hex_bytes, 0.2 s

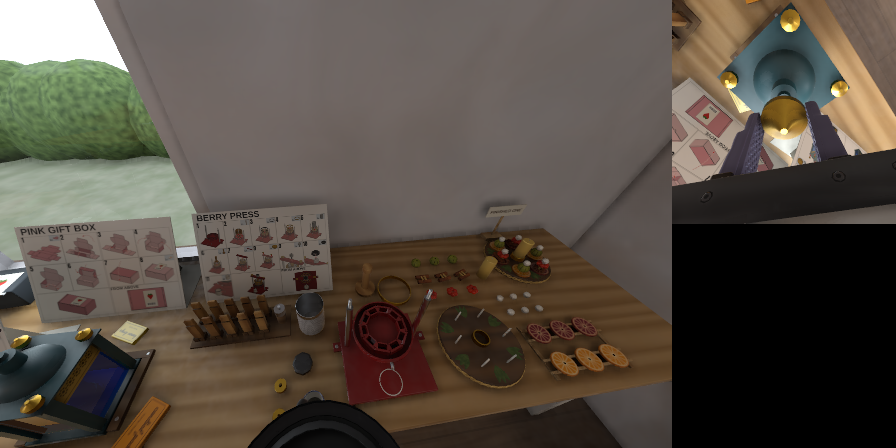R -592 372 158, 0 100 1, -34 0 -94, 42. Base. Head -7 39. Camera 676, 0 63 78, 100 0 0

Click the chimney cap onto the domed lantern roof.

7FF805901800800800B4D800800800800800
